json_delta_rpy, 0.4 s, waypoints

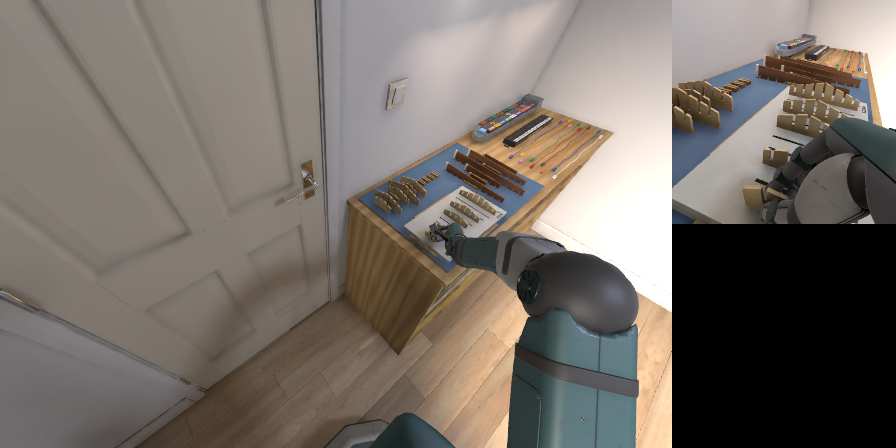R 591 459 872, 1 57 -82, 100 3 3, 3, tips 15 38 125, 21 56 125, 4 56 126. Base. Head 52 49. Camera -11 234 1562, 41 52 -75, 78 -62 0

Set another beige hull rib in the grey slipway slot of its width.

{"arm": {"position": {"x": 0.0, "y": 0.2, "z": 1.3}, "grip": 0.09, "thumb": {"thumb_x": 0.0, "thumb_y": -3.2, "thumb_z": -0.1}, "index": {"index_x": 0.0, "index_y": 2.1, "index_z": -0.2}, "middle": {"middle_x": 0.0, "middle_y": 2.7, "middle_z": 0.0}}}
